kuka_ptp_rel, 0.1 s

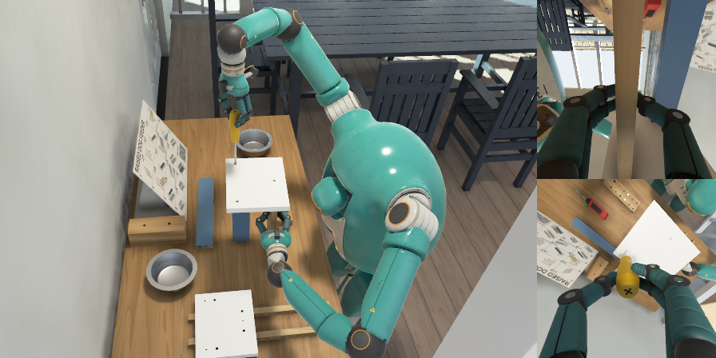R joints 153 59 -109 83 -40 100 107, 403 -145 530, -2 1 -100, -52 85 2, 17, tips 0 -18 144, 12 14 145, -12 19 146. L joints 53 56 -64 117 -19 32 -13, 312 -37 232, -19 -98 -2, 98 -19 3, 11, tips 0 14 145, 12 -14 146, -12 -14 146. Torso joints 475. Base. Camera 619 884 1283, -22 -70 -68, -96 27 4

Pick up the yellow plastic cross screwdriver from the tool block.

R: PTP_REL {A1 0.03, A2 0.07, A3 0.01, A4 0.12, A5 -0.03, A6 -0.06, A7 0.05}
R: GRIP(2.3)
L: PTP_REL {A1 0.05, A2 0.02, A3 0.01, A4 0.04, A5 -0.01, A6 -0.03, A7 0.03}
L: GRIP(0.4)
